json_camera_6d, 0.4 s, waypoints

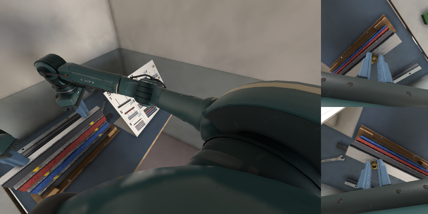R -329 24 503, 0 70 71, 20 70 -69, 14. L -443 171 366, 2 70 72, -99 9 -6, 14. Base. Camera 605, 0 -70 -71
{"right": {"position": [-0.329, 0.024, 0.503], "rotation": [0.980, -0.139, 0.143, 0.199, 0.700, -0.685], "gripper": 0.014}, "left": {"position": [-0.443, 0.171, 0.366], "rotation": [0.101, 0.713, -0.693, -0.995, 0.086, -0.057], "gripper": 0.014}, "base": [0.000, 0.000, 0.000]}

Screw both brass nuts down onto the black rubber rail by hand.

{"right": {"position": [-0.328, 0.025, 0.503], "rotation": [0.983, -0.127, 0.131, 0.182, 0.703, -0.688], "gripper": 0.027}, "left": {"position": [-0.444, 0.171, 0.366], "rotation": [0.081, 0.720, -0.690, -0.997, 0.067, -0.047], "gripper": 0.022}, "base": [0.000, 0.000, 0.000]}
